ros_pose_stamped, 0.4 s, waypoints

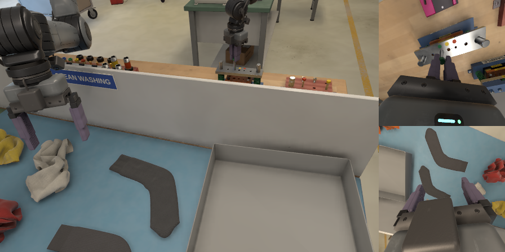R 598 -221 386, 24 0 -97, 0 -100 0, 94. L -2 334 176, 0 0 -100, 86 52 0, 15. Base. Camera 1017 15 727, -75 6 -66, 16 98 -9
right_pose: {position: {x: 0.5980, y: -0.2213, z: 0.3859}, orientation: {x: -0.992, y: 0.000, z: -0.122, w: 0.000}}
right_gripper: {position: 0.0940}
left_pose: {position: {x: -0.0017, y: 0.3342, z: 0.1759}, orientation: {x: -0.492, y: -0.871, z: 0.001, w: 0.001}}
left_gripper: {position: 0.0145}
base: {forward: 0.0000, left: 0.0000, turn_left: 0.000}

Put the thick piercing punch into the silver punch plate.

right_pose: {position: {x: 0.5980, y: -0.2212, z: 0.3858}, orientation: {x: -0.992, y: 0.000, z: -0.122, w: 0.000}}
left_pose: {position: {x: -0.0023, y: 0.3338, z: 0.1554}, orientation: {x: -0.492, y: -0.871, z: 0.001, w: 0.002}}
left_gripper: {position: 0.0000}
base: {forward: 0.0001, left: 0.0001, turn_left: 0.000}
